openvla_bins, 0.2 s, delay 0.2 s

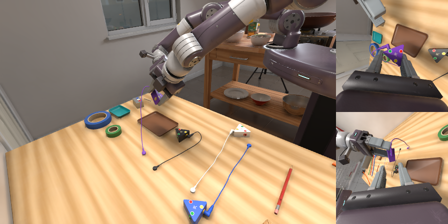R -29 -119 707, 4 77 -64, -70 48 53, 36. L -39 -57 619, -40 43 81, 62 78 -10, 48. Camera 428, -7 -85 -52

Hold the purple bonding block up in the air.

128 131 125 128 128 128 97 128 128 128 123 140 141 102
